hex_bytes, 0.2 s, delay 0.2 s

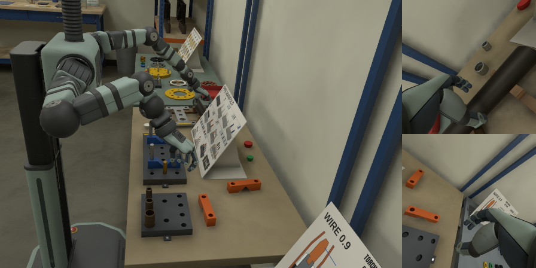R -9 558 859, 0 100 1, 96 0 -29, 37, tips 12 14 104, 20 64 105, 6 64 105, -9 34 55. L 69 736 1751, 0 100 0, -97 0 -24, 59, tips 12 -3 104, 20 -75 105, 6 -75 105, -8 -34 55. Base. Camera 808, 4 46 89, 100 -8 0

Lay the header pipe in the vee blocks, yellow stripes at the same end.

8008008008008008008958008008008008008008008008008008008007F77FA86180080080065F8007BF80080083880080183B800800800800800800800
